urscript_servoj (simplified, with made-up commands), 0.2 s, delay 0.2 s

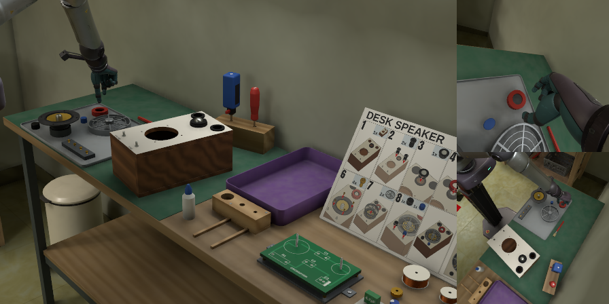R joints -5 72 24 78 -10 -1 -26, 626 278 81, 2 3 -100, 73 68 4, 34, tips 15 13 124, 15 80 125, 6 44 74, -10 40 66, -22 39 60. Torso joints 886. Base. Camera -424 -1495 821, 62 66 -43, 73 -68 1
servoj([-0.0906, 1.2531, 0.4117, 1.3574, -0.1758, -0.0197, -0.4586])
rq_move(164)
set_thumb([0.015, 0.013, 0.124])
set_index([0.015, 0.080, 0.125])
set_middle([0.006, 0.044, 0.074])
set_ring([-0.010, 0.040, 0.066])
set_little([-0.022, 0.039, 0.060])
set_torso([0.886])
set_base([0.000, 0.000, 0.0000])

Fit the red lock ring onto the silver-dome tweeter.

servoj([-0.1156, 1.2994, 0.4509, 1.2591, -0.2241, 0.0934, -0.5068])
set_ring([-0.010, 0.040, 0.065])
set_little([-0.021, 0.039, 0.060])
